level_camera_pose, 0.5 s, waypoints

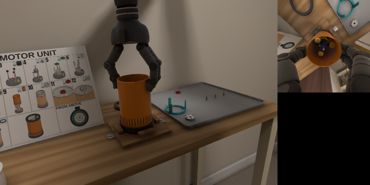R -25 149 527, 1 100 0, 94 -1 -33, 89, tips 0 -57 176, 15 54 177, -15 54 177. Base. Camera 307, -2 32 95, 100 7 0
R494537382501600500594499467089t500500500i500500500m500500500 B500500500

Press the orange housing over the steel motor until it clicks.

R494536382501600500594499467074t500538494i500469496m500469495
